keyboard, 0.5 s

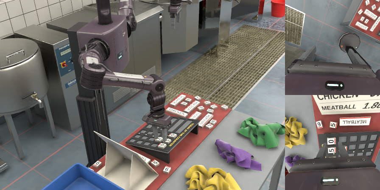R 28 1014 1230, 6 99 -13, -82 12 56, 38. L 170 742 2022, 0 100 0, -35 0 -94, 110. Base. Camera 1145, -3 53 85, 100 6 0

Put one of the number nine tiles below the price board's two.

R> d20 f30 s80 i17 q8 l3 L> s1
